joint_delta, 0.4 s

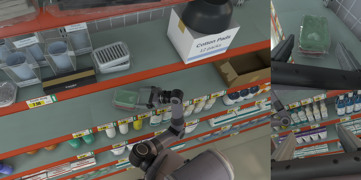R joints 17 64 48 118 -56 92 -6, 310 -344 1291, 54 76 -35, 79 -60 -9, 94. L joints 62 -18 11 116 63 103 11, 293 420 1259, -31 83 -46, 94 35 0, 94. Torso joints 421. Camera -146 146 2222, 41 29 -86, 58 -81 1

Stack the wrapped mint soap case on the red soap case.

R501501500499501500500500 L556516439423469577483500
